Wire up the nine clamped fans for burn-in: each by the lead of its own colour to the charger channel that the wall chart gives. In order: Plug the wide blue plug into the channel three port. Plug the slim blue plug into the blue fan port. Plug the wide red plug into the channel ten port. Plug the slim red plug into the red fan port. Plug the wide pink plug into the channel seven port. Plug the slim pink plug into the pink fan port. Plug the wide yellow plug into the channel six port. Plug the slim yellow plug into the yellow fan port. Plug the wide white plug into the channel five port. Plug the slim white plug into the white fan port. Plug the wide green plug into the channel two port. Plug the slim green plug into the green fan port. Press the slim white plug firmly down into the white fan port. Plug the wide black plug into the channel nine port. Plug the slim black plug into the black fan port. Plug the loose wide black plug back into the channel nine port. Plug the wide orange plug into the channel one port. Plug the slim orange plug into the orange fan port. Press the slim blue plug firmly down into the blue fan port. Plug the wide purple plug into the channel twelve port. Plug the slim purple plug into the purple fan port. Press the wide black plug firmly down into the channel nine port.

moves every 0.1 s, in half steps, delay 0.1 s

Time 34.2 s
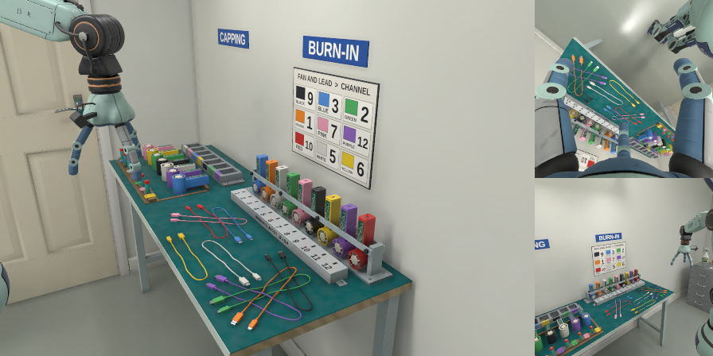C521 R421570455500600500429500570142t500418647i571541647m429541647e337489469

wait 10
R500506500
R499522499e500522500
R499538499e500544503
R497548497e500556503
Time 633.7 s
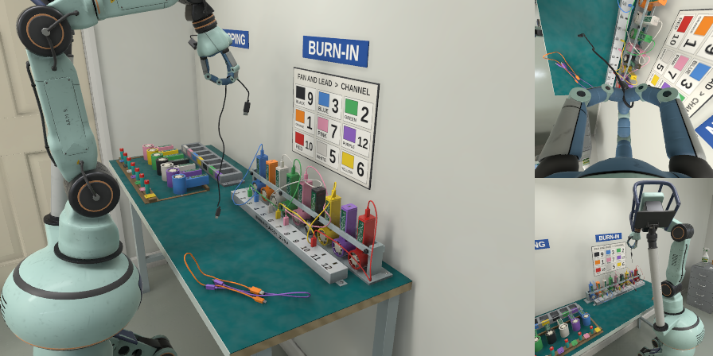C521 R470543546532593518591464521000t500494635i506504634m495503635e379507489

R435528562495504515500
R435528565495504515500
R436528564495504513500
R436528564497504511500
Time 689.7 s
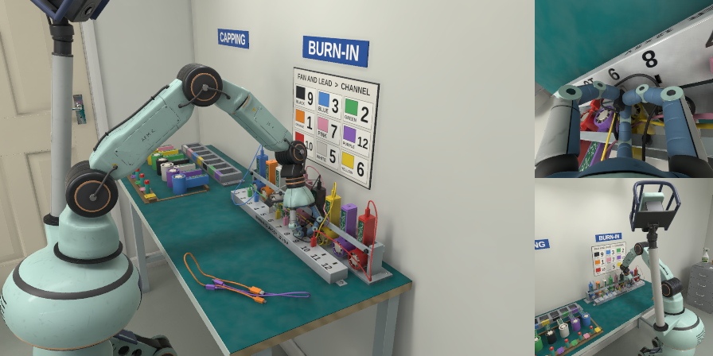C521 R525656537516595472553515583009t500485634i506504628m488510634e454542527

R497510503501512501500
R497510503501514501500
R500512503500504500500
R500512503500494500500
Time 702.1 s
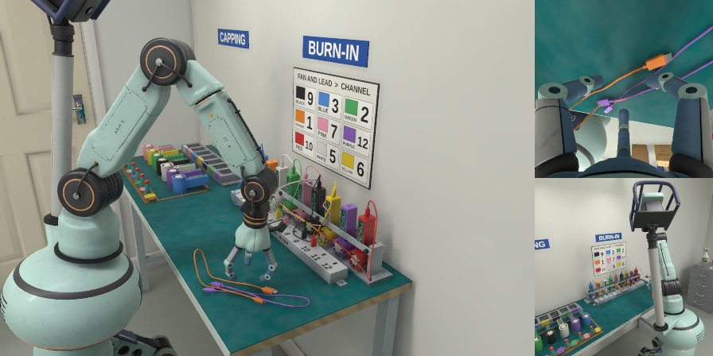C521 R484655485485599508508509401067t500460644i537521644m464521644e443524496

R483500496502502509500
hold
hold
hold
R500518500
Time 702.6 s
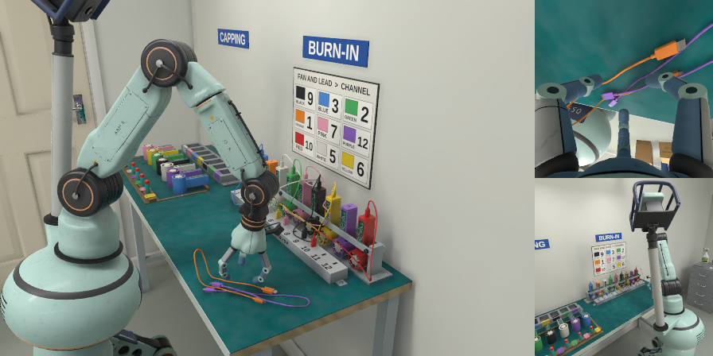C521 R481655485480597510506511401068t500458644i537521644m464521644e444525495

R499536501
R500536500
R500524500
R500514500
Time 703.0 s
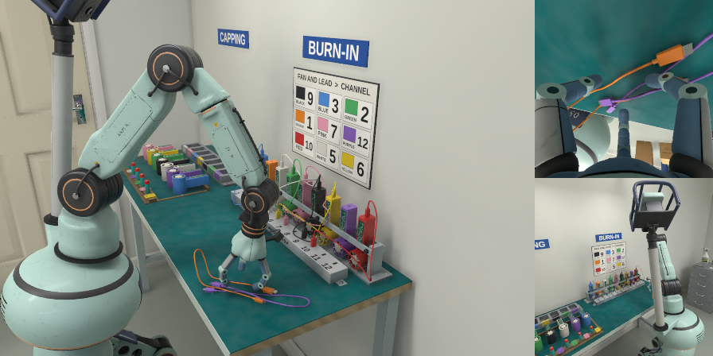C521 R481660485479597510506511401068t500458644i537521644m464521644e447528494

R501508499
R512504492
R523502484
R530502483
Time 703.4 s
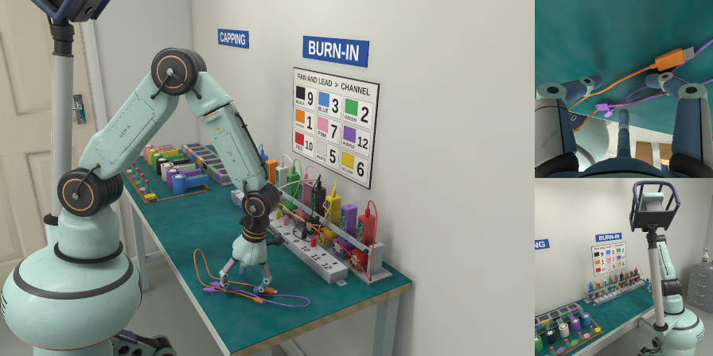C521 R482663484480597510506511401068t500458644i536521644m464521644e449530494

R530500489
R524500505i502501501
R517500522
R513500529
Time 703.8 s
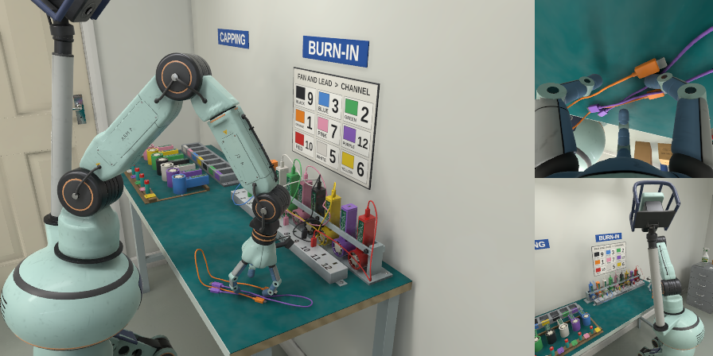C521 R488663482480597510506511401067t500458644i535521644m464521644e452532493

R512500527i502500501
R509496519
R504488507i502499501
R500474500i501499500
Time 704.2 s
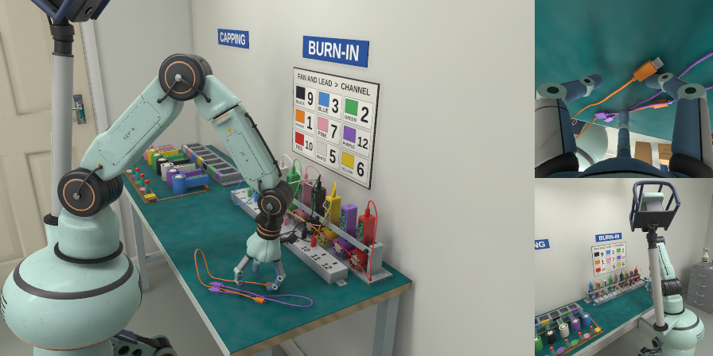C521 R490662488480597510506511401069t500458644i536522645m464521644e452532495

R501466499t500504497i495497493m505497493
R512478495500498497500t500509493i489494488m511494489
R522496491498496491500t500512489i489495489m510494490
R522506491492492480500t500510492i490495494m509495495
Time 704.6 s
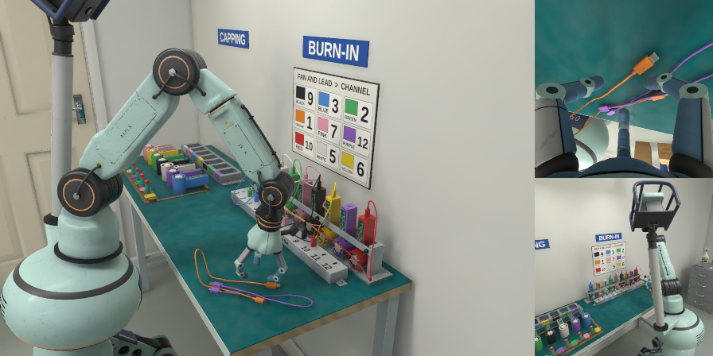C521 R492657487481598510507511401056t500463641i531518638m470517638e449530496

R520506492489488470500i491495498m508495498
R516504494487486465500i495497500m505497500
R514504495486486467500t500503499i496497500m504498500
R513504496490488474500t500506500
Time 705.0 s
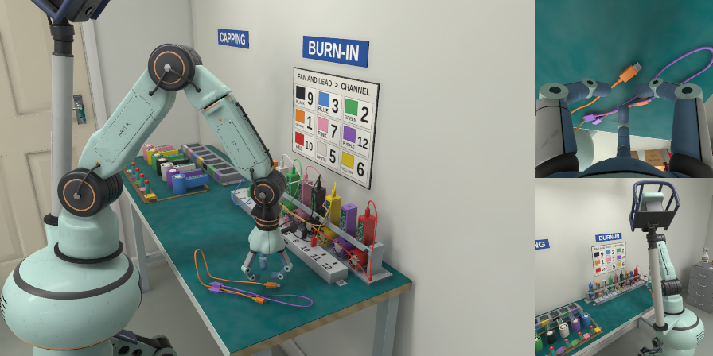C521 R497658485499600502516502401034t500473633i520512633m480512633e446527497

R513502496492492483500t500504499i499499499m502499499
R507502496496496490500t500506497i493496495m507496495
R503500500t500501500i497499499m503498499
R500500500499500499500t500504498i493496496m507496496
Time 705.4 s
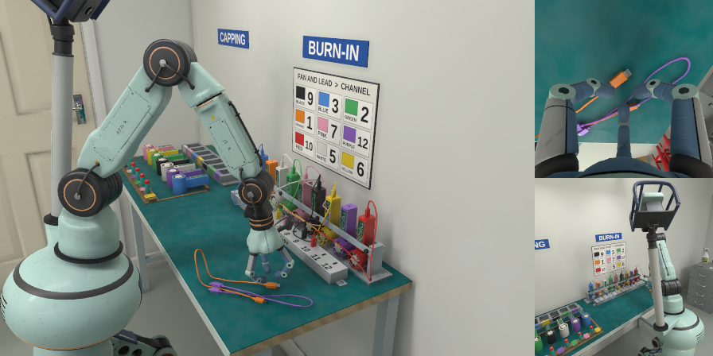C521 R499659484513599496522493403027t500477632i518510632m482510632e443525498

Rt500499502i503502503m497502503
hold
R501500501500498500500m495503503
R505506509500490500500
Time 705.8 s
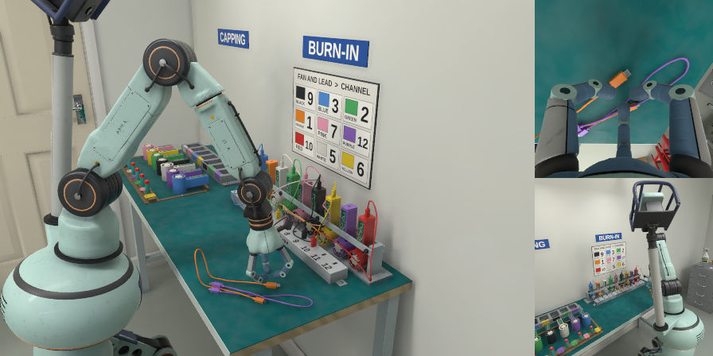C521 R499659484514599496522493403022t500479632i516509632m484509632e443525499

R508514514500484500500
R507524510500484500500
R504530504500488500500
R501530501
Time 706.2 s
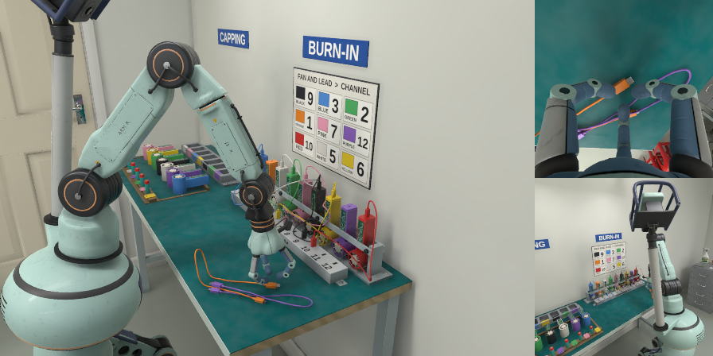C521 R501662487514599497531492405026t500479633i518510633m482511633e446527499

R500526500
R500520500
R500514500
R500508500
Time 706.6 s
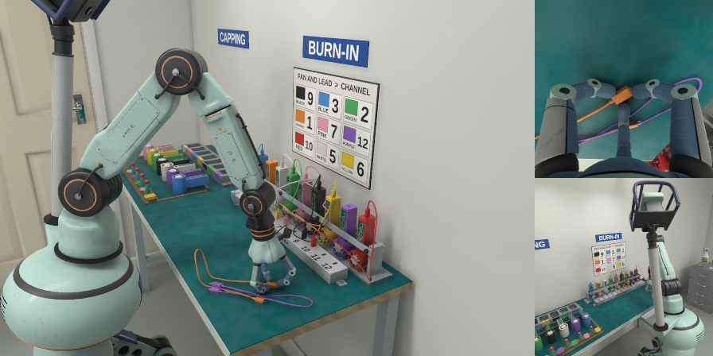C521 R501667487514599497533492406026t500479633i518510633m482511633e450530499

R499508501
Ri501500501
R499506499501498501500i501500502
hold
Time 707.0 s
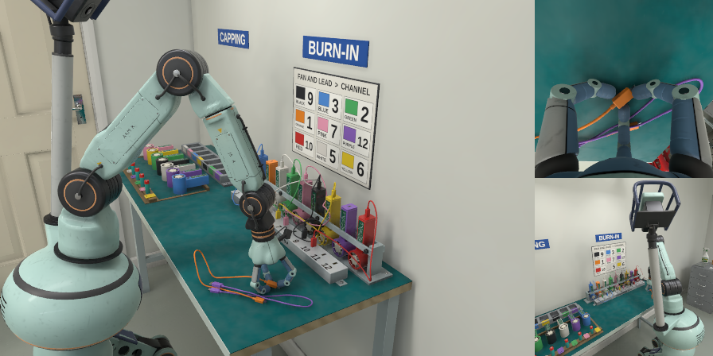C521 R501668487515599497533492406026t500479632i518511631m482511633e450530499

hold
Rt500505500i497498502m504498500
R499508501
Rt500505500i497498501m504497500
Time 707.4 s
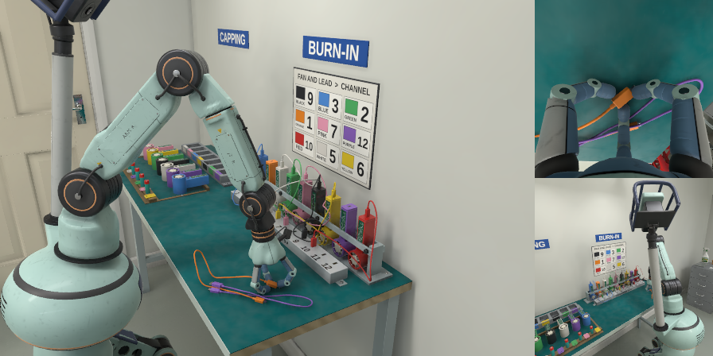C521 R501668487515599498534493406025t500480633i518510631m483510633e450530498

Rt500498500i497498501m504497500
Rt500498500m502499500
Rm500500499
Rm499501500
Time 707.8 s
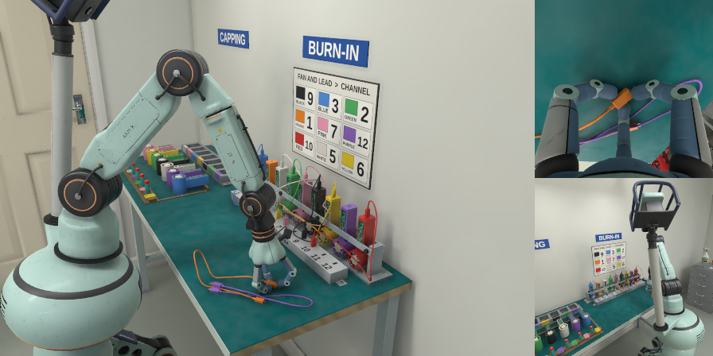C521 R501668487515599498534493406021t500481633i516510631m486508633e450530498

hold
Ri500499501
Rt500502499i499499500m503498498
Rt500504498i496497499m506497497
Rt500505498i495496498m507496496
hold
Rm505497497
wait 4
R497504500
R497498500
R497490500
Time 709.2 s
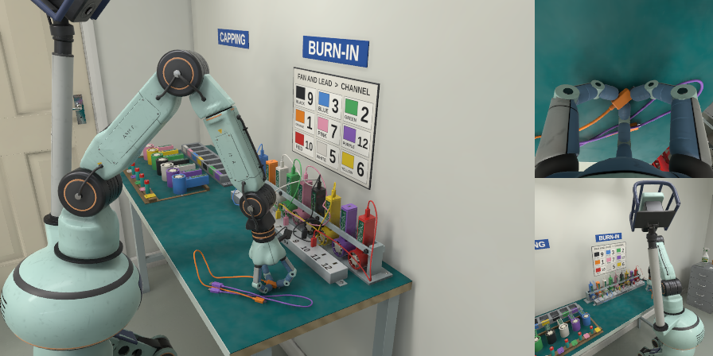C521 R501668487515599498534493406018t500483632i516509630m488508632e450531498

R497476500
R500466500t500502499i498500500m502497498
R500466500
R500470500
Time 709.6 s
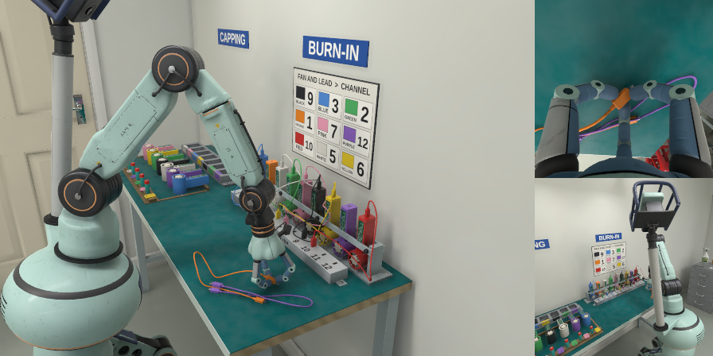C521 R501663487514599498534493406017t500483632i515509631m488508632e447528499

R500482500
hold
hold
R500500500
R500496500t500503498i497499498m503496497
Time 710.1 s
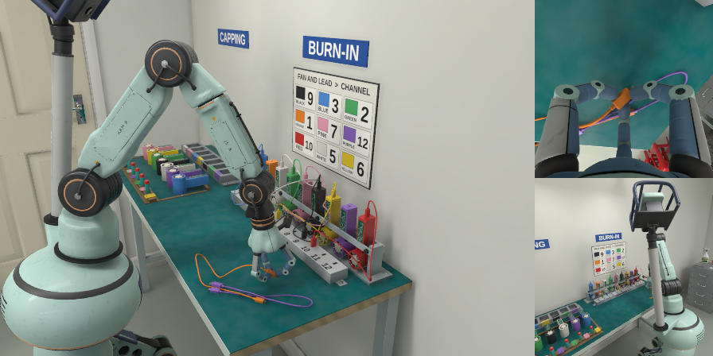C521 R501659487514599498534493406017t500483632i515509631m487508632e444525499

R500478500m504496497
R500456500
R496430498497490500500
R492410497496476501500i497499498
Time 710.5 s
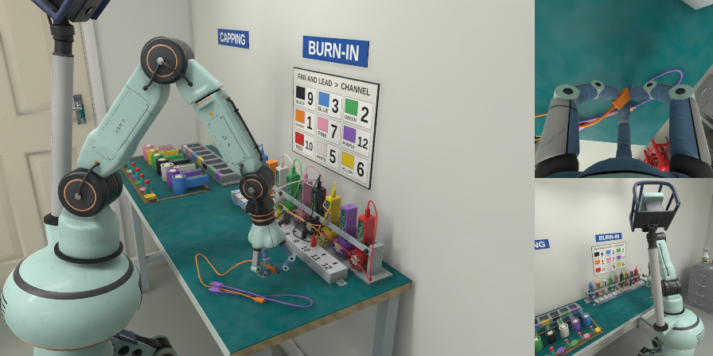C521 R501654487514599498534493406017t500483632i515509631m487508632e441523499

R485394498494462500500i496499498m504496497
R480382496493450501500t500504498i495498498m505495497
R473380495490440501500t500505497i495498497m506495496
R472386493490436501500i495497497
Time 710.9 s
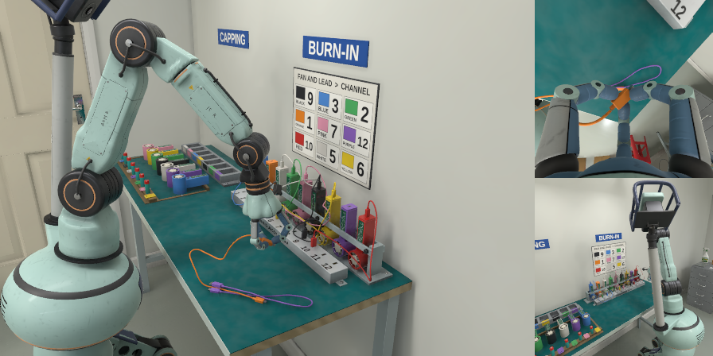C521 R498635486515599497553490416017t500483632i514509631m487508632e423514501

R475394493489434502500
R480398494489434502500
R485400492489434502500
R486406491489434502500
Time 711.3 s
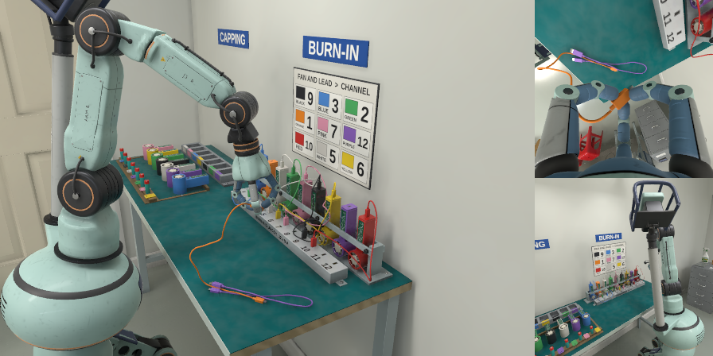C521 R492608485517599497589483457016t500483632i514509631m487507632e405508503

R483404494487432501500
R480404494486432502500
R476402495487434504500
R479402495489434502500
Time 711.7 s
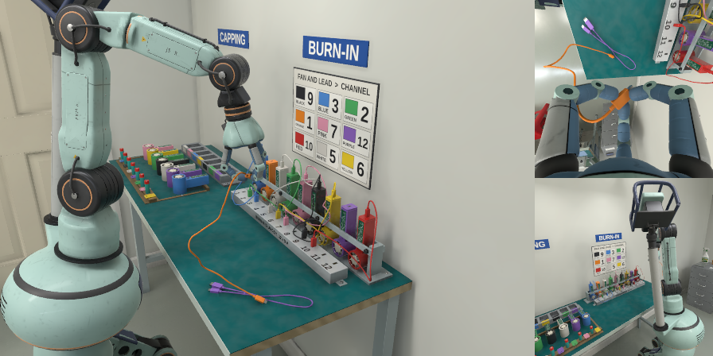C521 R488587483518598496598482506016t500483632i514509631m487507632e395507506

R480398496487434501500
R480394496486436502500
R480388496487438504500
R482380495489440502500i494497496m506494496
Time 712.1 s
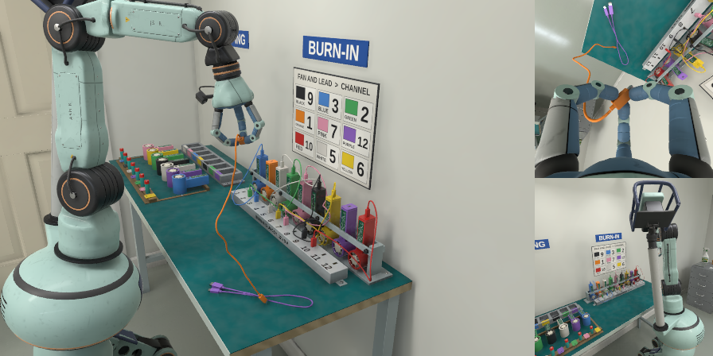C521 R483564482519598496583486553016t500483632i514509631m487507632e388507508

R485380495489446502500
R485380495490454501500
R487394495493470501500
R490414498499488501500
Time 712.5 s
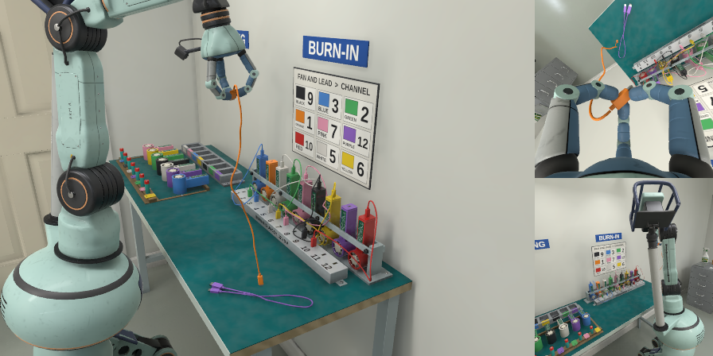C521 R480541482520598495558492581016t500483632i514509631m487507632e389507509

R493434498
R496454498
R499476499
Rt500503499i495498497m505495497
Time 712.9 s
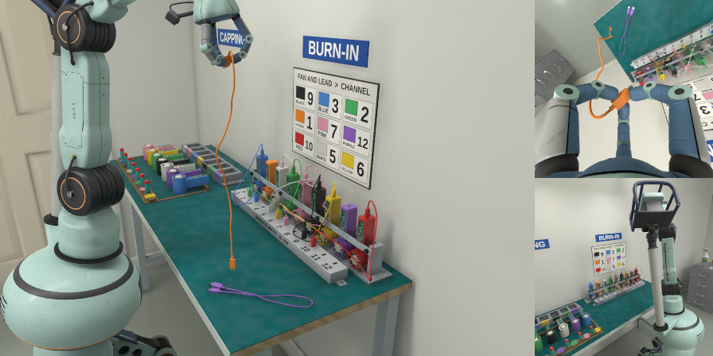C521 R477523481520598496550494586016t500483632i514509631m487507632e395507507

Rt500502499i497499497m503496497
hold
Rt500503498
Ri497499498
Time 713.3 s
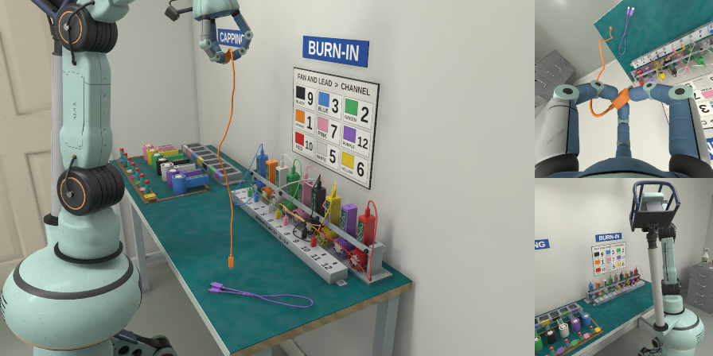C521 R477522481520598496550494586017t500482632i514509631m487507632e395507507

hold
hold
hold
hold
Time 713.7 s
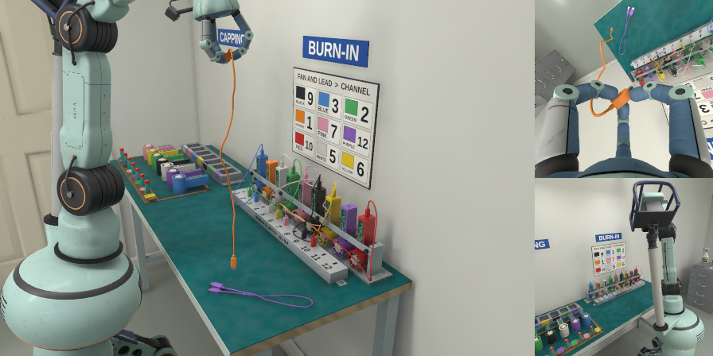C521 R477522481520598496550494586017t500482632i514509630m487507632e395507507

hold
hold
hold
hold
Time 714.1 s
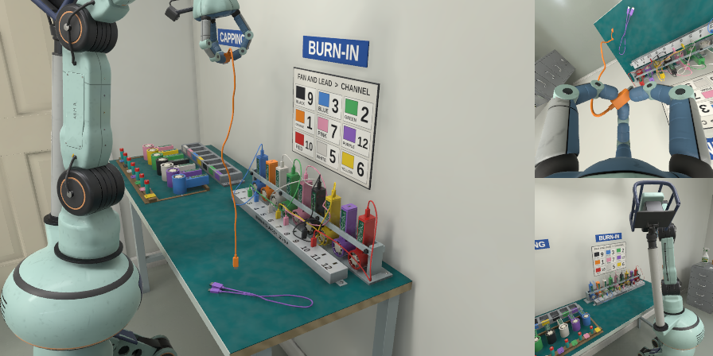C521 R477522481520598496551494586017t500482632i514509630m487507632e395507507

hold
hold
Ri498498499m505497497
hold
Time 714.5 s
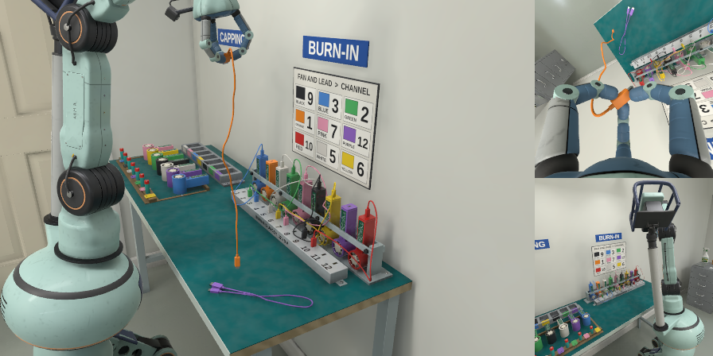C521 R477522481520598496551494586017t500482632i514509630m487507632e395507507

hold
hold
hold
hold
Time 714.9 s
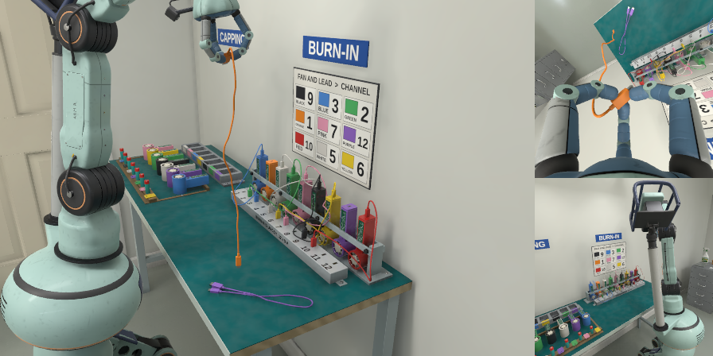C521 R477522481520598496551494586017t500482632i514509631m487507632e395507507

hold
hold
hold
hold
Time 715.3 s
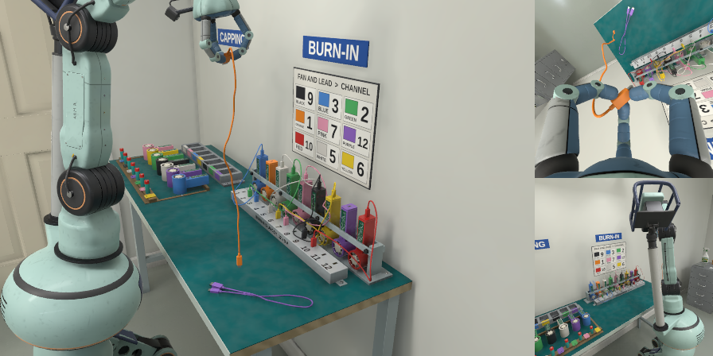C521 R477522481520598496551494586017t500482632i514509631m487507632e395507507

hold
hold
hold
hold
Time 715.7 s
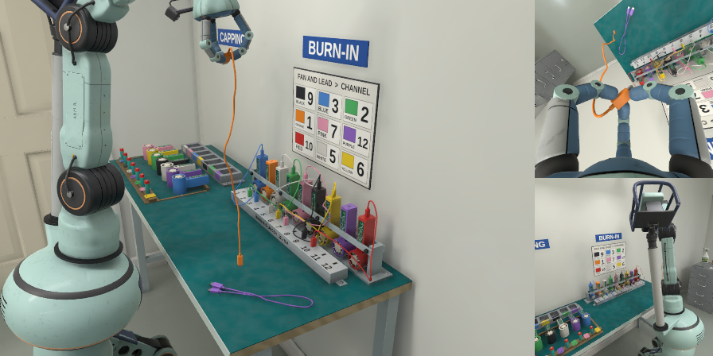C521 R477522481520598496551494586017t500482632i514509631m487507632e395507507

hold
hold
hold
hold
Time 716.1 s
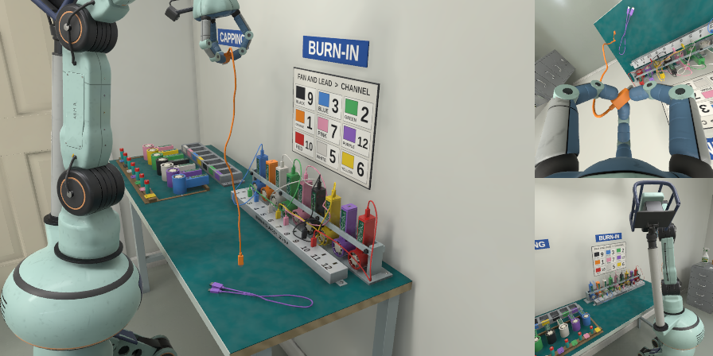C521 R477522481520598496551494586017t500482632i514509631m487507632e395507507

hold
hold
hold
hold
hold
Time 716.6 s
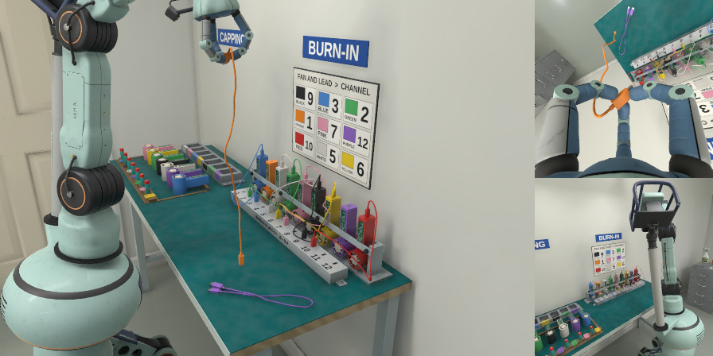C521 R477522481520598496551494586017t500482632i514509631m487507632e395507507

hold
R525504515
R542510534
R523518563500500503500
R490522593500500503500
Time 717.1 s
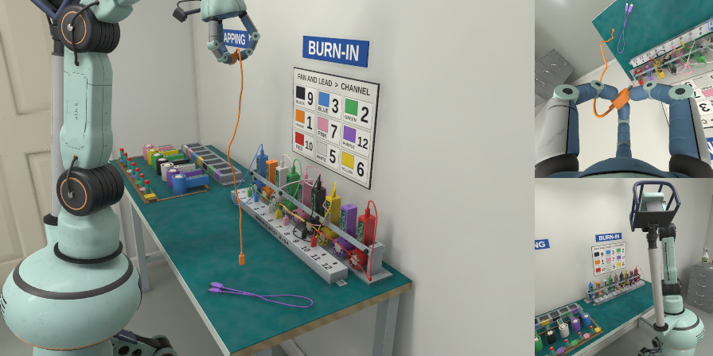C521 R482523485520598495551494586017t500482632i514508631m487507632e398508505

R470524615500500503500
R465528627503500503500t500504498i497498498m504495497
R468530630504498504500t500505497i496498497m505495496
R468530630503498506500i495498497
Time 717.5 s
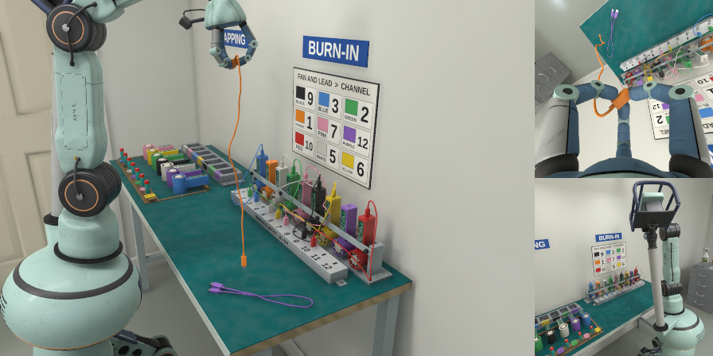C521 R478529508517598495551496586017t500482632i514508631m487507632e390507503

R465530633504500507500
R463530632504500507500
R462534627504500507500
R464540623505500509500
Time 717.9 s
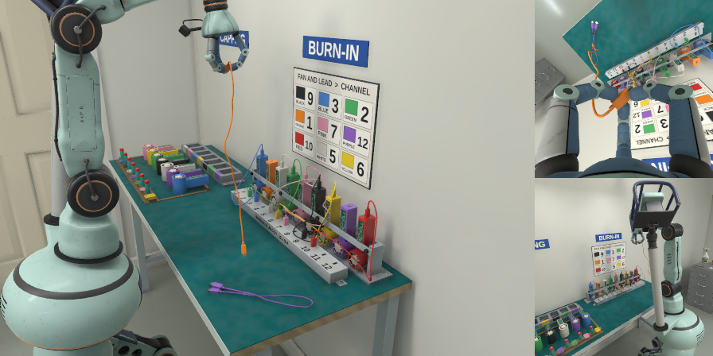C521 R470535536513599495551497586016t500483632i514509630m487507632e393507499

R465556616505500509500
R470572603504500507500
R473588592504498507500
R478598583504498507500
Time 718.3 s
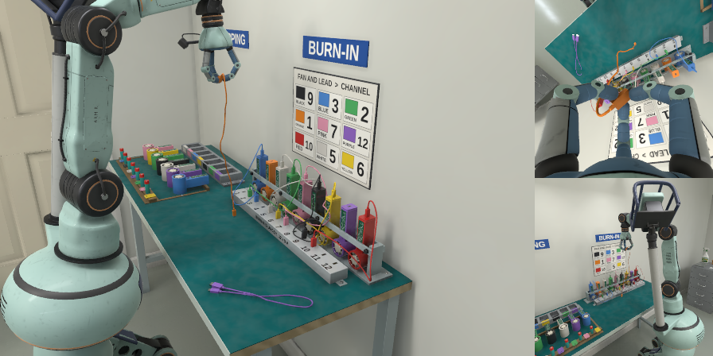C521 R463547562508600497551499586016t500483632i514509630m487507632e401508502

R480602576504500507500
R480602576504500507500
R480604576504500507500
R480602576
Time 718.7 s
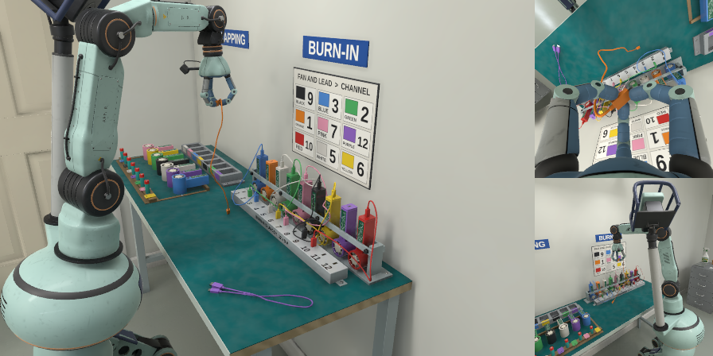C521 R458568579503600498551500586016t500483632i514509630m487507632e406509510

R480604576504500504500
R480604576
R480602567499500499500
R476600557493502493500
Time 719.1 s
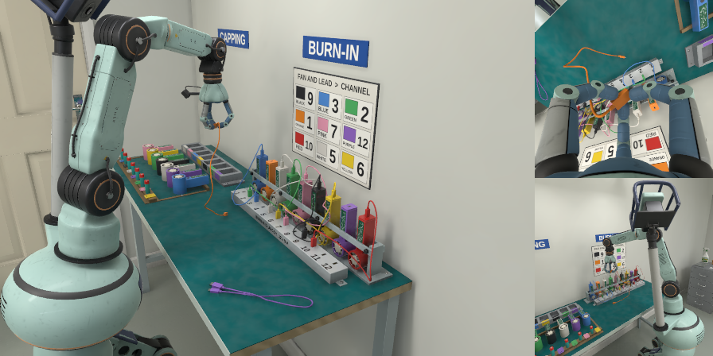C521 R454590596500600499551500586016t500483632i514509630m487507632e412513521

R474598554492502488500
R475600556491500487500
R482598563489500485500
R493598572488500484500
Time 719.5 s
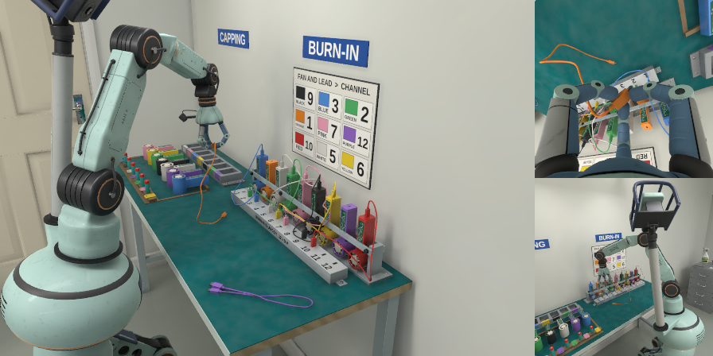C521 R448612608508599492552503586016t500483632i514509630m487507632e415520537

R514592580487500482500
R533584584488502484500
R550580584489502485500
R562580573492500488500
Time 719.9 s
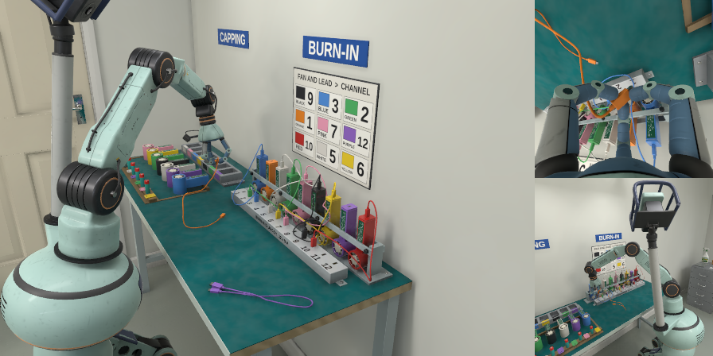C521 R451631625519596482553506585016t500483632i514509630m487507632e417538559

R565586538495500491500
R564584498
R560560464
R553532448
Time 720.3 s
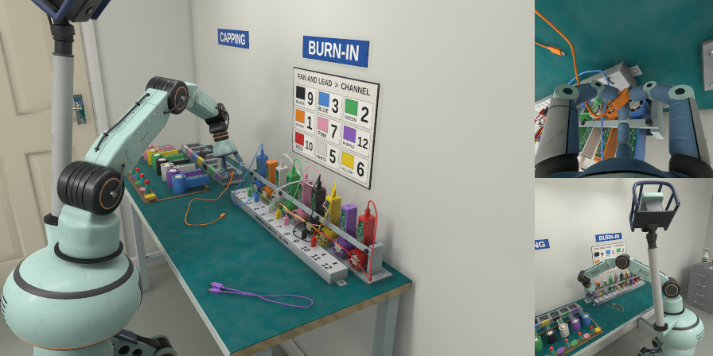C521 R464650633524594476554507584016t500483632i514509630m487507632e423558572

R542516454
R528510466t500504499i497498499m505497497
R513504482
hold
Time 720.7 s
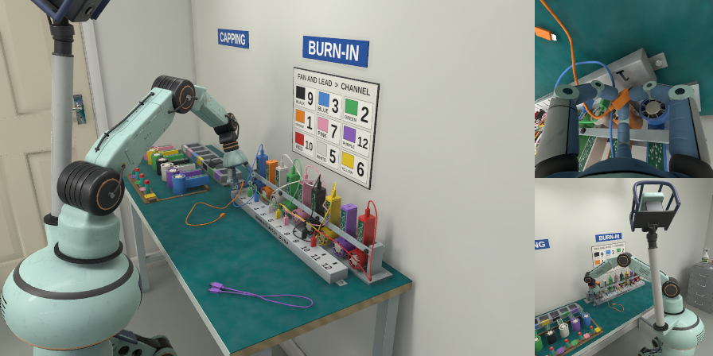C521 R473655624525594477553506584016t500483632i514509631m487507632e428555568

Rm505497497
hold
hold
hold
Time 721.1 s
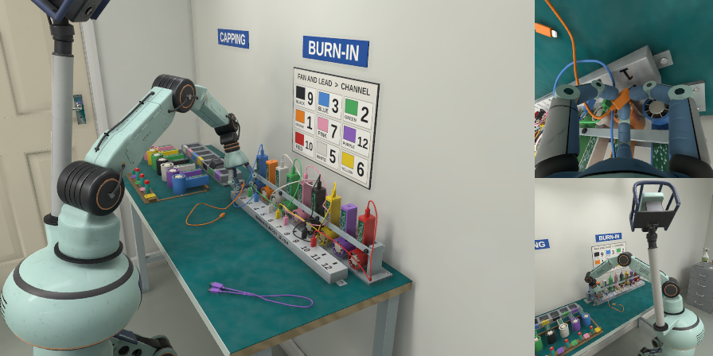C521 R474655623525594477553506584016t500483632i514509631m488508632e428555567

hold
R505504506497500494500
R508508509496502493500
R508510506497502494500
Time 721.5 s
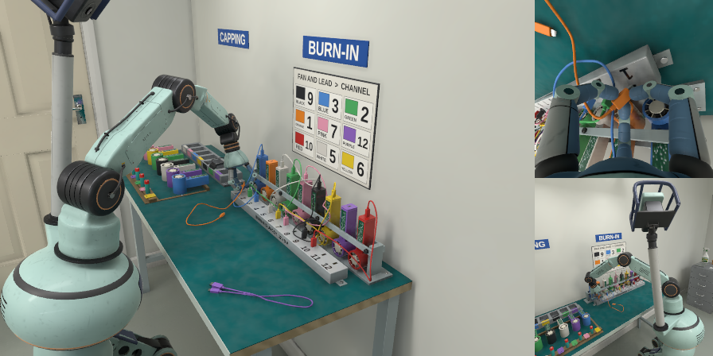C521 R474655623526594477554506584016t500483632i514509631m488508632e428555568

R507510499499500499500
R503506497497500503500
R499504499495500507500
R497504503494500511500
